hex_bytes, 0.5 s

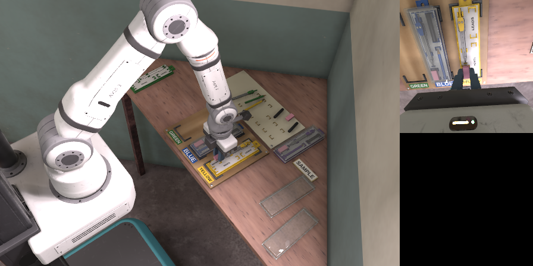R 57 1092 745, 0 100 0, 56 0 -83, 15. Base. Camera 1151, 0 80 61, 100 0 0

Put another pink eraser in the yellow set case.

79A7F18397F97E47ECE8F800800800
